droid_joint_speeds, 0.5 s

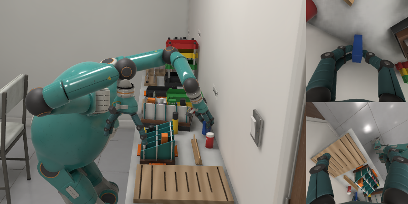R joints 118 146 -66 124 119 -109 -140, 226 -486 215, 0 0 -100, -87 49 0, 126, tips 0 -75 145, 12 74 146, -12 74 146. L joints 129 40 -96 94 -101 83 -153, 580 47 47, 39 23 -89, -55 84 -2, 17, tips 0 18 145, 12 -16 147, -12 -16 146. Torso joints 372. Base. Camera 318 -1676 754, 0 94 -33, 100 1 2

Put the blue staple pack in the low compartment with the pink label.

[0.00, 0.00, 0.00, 0.00, 0.00, 0.00, 0.00, 0.00, 0.000, 0.000, 0.000, 0.000, 0.000, 0.000, 0.000, 0.000, 0.000, 0.01, 0.00, 0.01, 0.00, 0.01, 0.01, -0.01, 0.98, 0.000, 0.000, 0.000, 0.000, 0.000, 0.000, 0.000, 0.000, 0.000, 0.000, 0.000, 0.000, 0.000]
